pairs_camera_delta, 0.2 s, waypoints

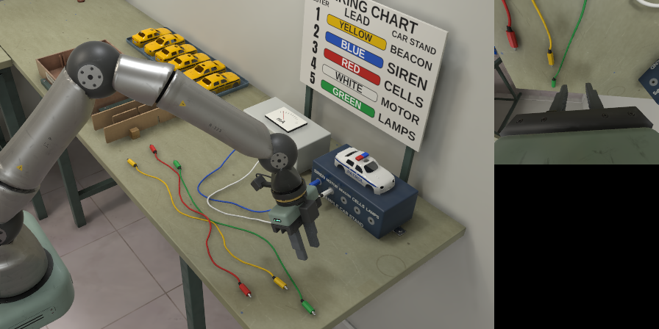R 125 172 1123, 30 87 40, 62 -50 61, 35. Camera 919, 0 -78 -62

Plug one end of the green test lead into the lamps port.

position x=-8 y=+21 z=-21 rotation rx=+0.0 ry=+7.1 rz=+5.6
